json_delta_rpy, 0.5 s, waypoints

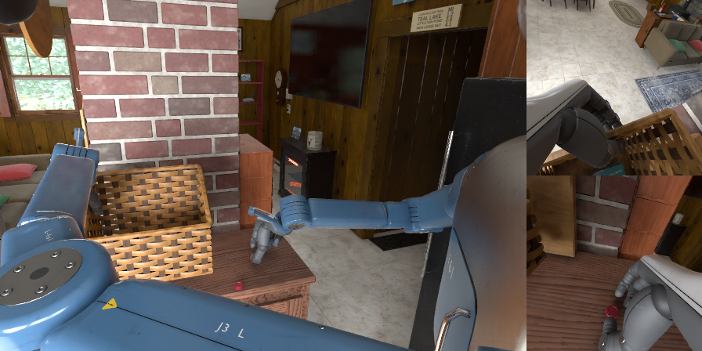R 663 -468 16, 36 13 -92, 42 -91 4, 27, tips 23 33 155, 24 100 156, 9 62 106, -14 57 94, -31 55 84. L 1020 -170 224, 15 -74 -66, -80 -49 36, 11, tips 21 -46 175, 30 -76 177, 5 -82 178, -18 -82 172, -40 -79 155. Camera 282 408 617, 35 -88 -32, -93 -37 2

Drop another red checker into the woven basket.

{"right": {"position": {"x": 0.2, "y": 1.3, "z": -19.3}, "rotation": {"roll": 0.2, "pitch": 0.1, "yaw": 0.1}, "grip": 0.19, "thumb": {"thumb_x": 0.0, "thumb_y": 0.2, "thumb_z": 0.0}, "middle": {"middle_x": 0.0, "middle_y": 0.0, "middle_z": 0.1}, "ring": {"ring_x": -0.1, "ring_y": 0.2, "ring_z": -0.2}, "little": {"little_x": 0.3, "little_y": 0.0, "little_z": 0.0}}, "left": {"position": {"x": -1.3, "y": 1.0, "z": 2.7}, "rotation": {"roll": -1.0, "pitch": 1.9, "yaw": 0.1}, "grip": 0.00, "thumb": {"thumb_x": 5.9, "thumb_y": -26.4, "thumb_z": -8.4}, "index": {"index_x": -1.0, "index_y": 13.3, "index_z": -5.7}, "middle": {"middle_x": 1.0, "middle_y": 14.0, "middle_z": -7.0}, "ring": {"ring_x": 1.0, "ring_y": 8.8, "ring_z": -3.8}, "little": {"little_x": -0.1, "little_y": 2.5, "little_z": -0.7}}}
